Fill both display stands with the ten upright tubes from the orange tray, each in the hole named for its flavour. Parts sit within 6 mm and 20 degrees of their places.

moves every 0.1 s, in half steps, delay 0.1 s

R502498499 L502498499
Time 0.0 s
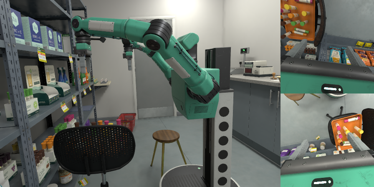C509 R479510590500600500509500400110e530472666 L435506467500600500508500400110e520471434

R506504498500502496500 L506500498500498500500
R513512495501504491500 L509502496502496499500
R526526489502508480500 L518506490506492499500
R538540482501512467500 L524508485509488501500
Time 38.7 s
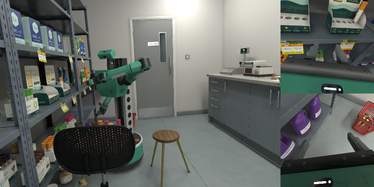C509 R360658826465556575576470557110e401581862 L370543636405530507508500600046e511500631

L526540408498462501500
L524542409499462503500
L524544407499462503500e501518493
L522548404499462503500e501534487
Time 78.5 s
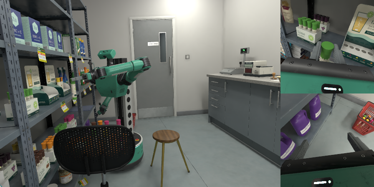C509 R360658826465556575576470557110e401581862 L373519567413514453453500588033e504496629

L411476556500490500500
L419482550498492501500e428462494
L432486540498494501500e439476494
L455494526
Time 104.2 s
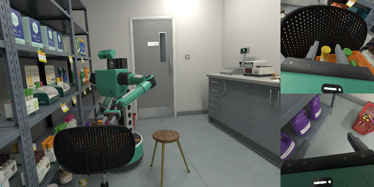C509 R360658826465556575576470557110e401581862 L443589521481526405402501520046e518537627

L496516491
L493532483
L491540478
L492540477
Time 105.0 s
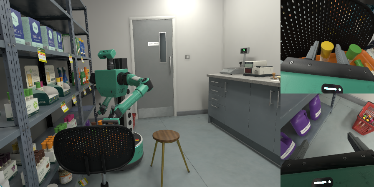C509 R360658826465556575576470557110e401581862 L441601514481526405402501520046e510543623

hold
L499496503500500500482
hold
hold
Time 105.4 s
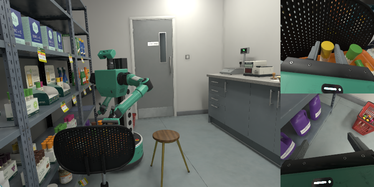C509 R360658826465556575576470557110e401581862 L441601514481526405402501520033e510543623

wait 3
L501486502
L501474502
L501450502e510476502
L499428503e516468506
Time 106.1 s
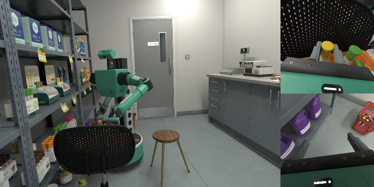C509 R360658826465556575576470557110e401581862 L441598514481526405402500520033e511541623

Re502498499 L499404503498502501500e522460510
L499390503
L501384502500502500500
L497384503500502500500
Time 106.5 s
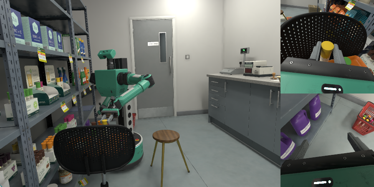C509 R360658826465556575576470557110e401581862 L441576514480526406402500521033e516532626

L489386511
L479390522
L464400537e506462508
L450410552498502501500e500466504
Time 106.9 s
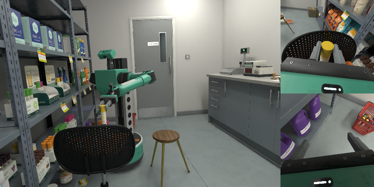C509 R360658826465556575576470557110e401581862 L438556516479526406402500522033e518524628

L439420561e494472501
L435430567500502500500e491472499
L430440569500502500500e482472494
L427444573500504500500e477472492
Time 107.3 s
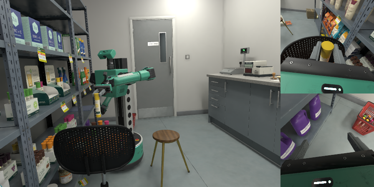C509 R360658826465556575576470557110e401581862 L426541529478526406403500523033e516518628

L423450574500504500500e472472490
L422454577500504500500e467474488
L422458577500504500500e462470488
L422460577498506501500e460468489
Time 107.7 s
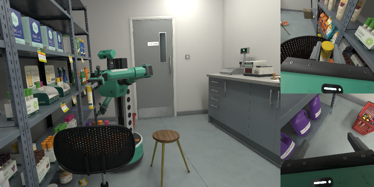C509 R360658826465556575576470557110e401581862 L410532544475526407403500526033e509512626

L420462578498506501500
L419466580500506500500
L419470580500506500500
L419472580500506500500e440462491
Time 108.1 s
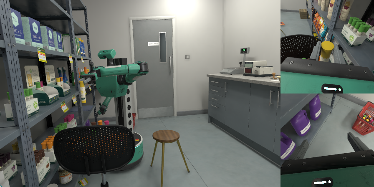C509 R360658826465556575576470557110e401581862 L392524562471526408405500530033e499506623

L418474578500506500500
L416474579500506500500
L416478579500506500500
L416482579500506500500
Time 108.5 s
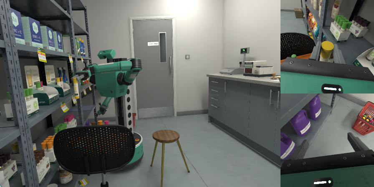C509 R360658826465556575576470557110e401581862 L377520576468526409406500534033e484499621

L416482579498506501500e416468501
L419486576e414466506
L429488567500504500500
L441492556
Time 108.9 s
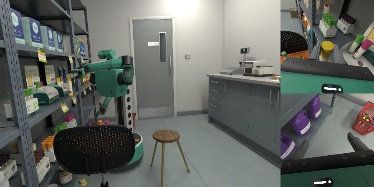C509 R360658826465556575576470557110e401581862 L360517591465525410407500536033e467492622

L459496537
L475498524
L489498511
hold
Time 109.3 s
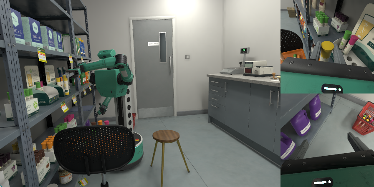C509 R360658826465556575576470557110e401581862 L352516598464526410407500537033e460491623

hold
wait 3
L503498501
hold
hold
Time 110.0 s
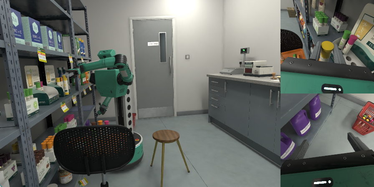C509 R360658826465556575576470557110e401581862 L352517598464526410407500537033e460491623

hold
L492498501
L480498500
L462496497
L446494495
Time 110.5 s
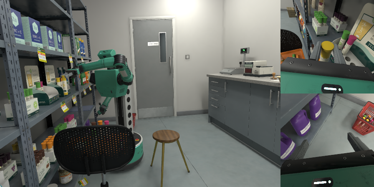C509 R360658826465556575576470557110e401581862 L346516597464526410407500537033e456491623

L430494493498502501500
L418496491
L412496492e416504518
L414494491e418502522
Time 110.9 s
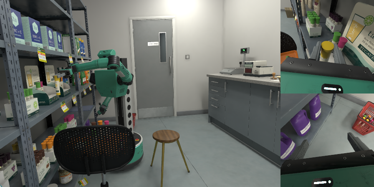C509 R360658826465556575576470557110e401581862 L331516595464526410407500538033e441492626

L421496493
L430496493
L439496494
L448496496
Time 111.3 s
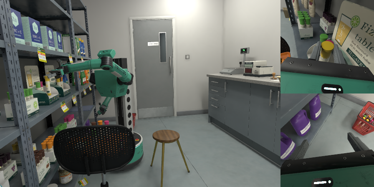C509 R360658826465556575576470557110e401580862 L315516593464526410407500538033e427494630

L464500498
L480502498
L493502499
hold
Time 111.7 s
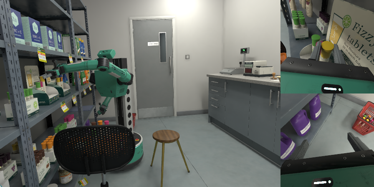C509 R360658826465556575576470557110e401580862 L310517592463526411408500538033e421496632

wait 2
L503498501
L502504499
L502508499
L502508499
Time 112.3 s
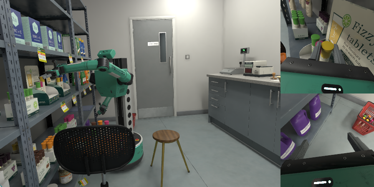C509 R360658826465556575576470557110e401580862 L309517592463526411408500538033e421497631

L503508501
L503508503
L503508501
L503506501
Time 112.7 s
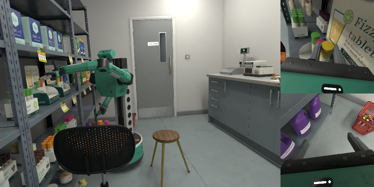C509 R360658826465556575576470557110e401580862 L310520592463525411408500538033e421498631

L501508502
L502508504
L501508502
L503508501
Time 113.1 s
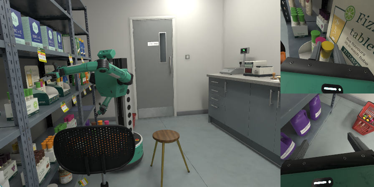C509 R360658826465556575576470557110e401580862 L309522592463525411408500538033e421499631

L503508501
L503508501
L503508501
L503508501
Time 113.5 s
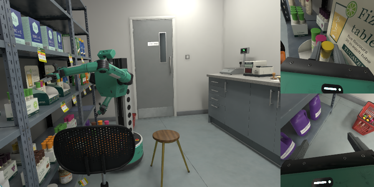C509 R360658826465556575576470557110e401580862 L310524592463525411408500538033e421500630

L503506501
hold
hold
L503498501500500500513
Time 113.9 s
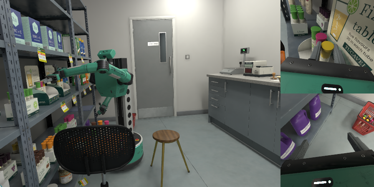C509 R360658826465556575576470557110e401580862 L310525592463525411408500538033e421500630

hold
hold
hold
L501498502
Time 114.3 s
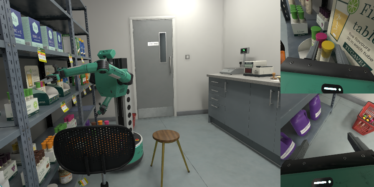C509 R360658826465556575576470557110e401580862 L310525592463525411408500538046e421500630

Le498528490
Le500558478
Le498576475
Le495582478
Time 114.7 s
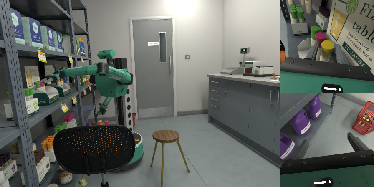C509 R360658826465556575576470557110e401580862 L309525592463526411408500538046e421510627

L503500501500500500500e491584484
Le492578491
Le490578496
Le483580501
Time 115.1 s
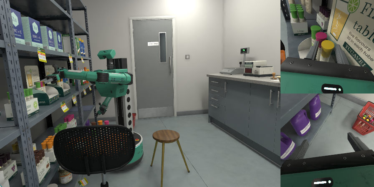C509 R360658826465556575576470557110e401581862 L310525592463526411408500538046e419526624

L505496507e484562503
L508492514
L517486523
L527478528
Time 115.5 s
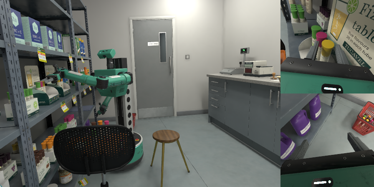C509 R360658826465556575576470557110e401580861 L311524594463526411408500538046e418534624

L545474524
L565476516500498500500
L580482509
L591490509
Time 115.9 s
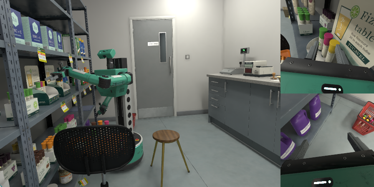C509 R360658826465556575576470557110e401580861 L323520598464525410407500538046e427533620

L592496511502500499500
L588500508
L584502503500502500500
L585506501500506500500
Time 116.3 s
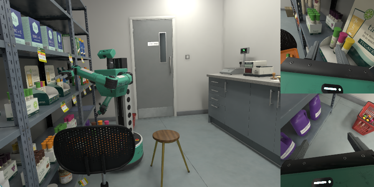C509 R360658826465556575576470557110e401580861 L341520600463526411408500538046e442535615

L593512495500508500500
L602520489500506500500
L606526483500506500500
L606530479500506500500
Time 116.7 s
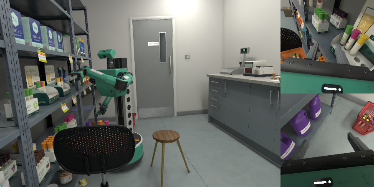C509 R360658826465556575576470557110e401580861 L362524598458525413410500543046e465539612

L605532477498508501500
L602536474498508501500
L599540473498512501500
L596542470498514501500
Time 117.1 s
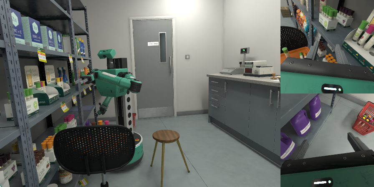C509 R360658826465556575576470557110e401580861 L383532592452524416413500549046e495544617

L593544469499518503500
L591548468499522503500
L588550467496526502500
L584552468496528502500
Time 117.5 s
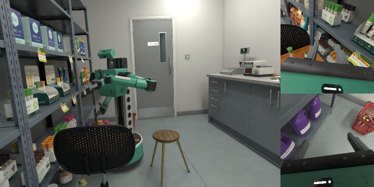C509 R360658826465556575576470557110e401580861 L402542585440522423421500562046e526544633

L582554467497532503500
L579558466495534504500
L575562468495534504500
L571568468497536503500e540482548
